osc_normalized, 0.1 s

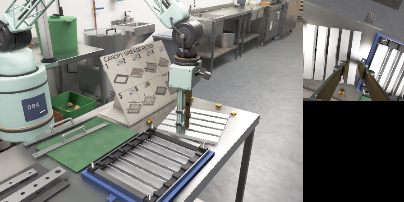R 893 160 917, 0 -1 -100, 21 -98 0, 39. Base. Camera 1357 -640 1422, -56 73 -41, 79 61 0

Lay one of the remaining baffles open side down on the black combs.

[-0.005, 0.003, -0.021, 0.000, 0.000, 0.000, 0.56, 0.000, 0.000, 0.000]
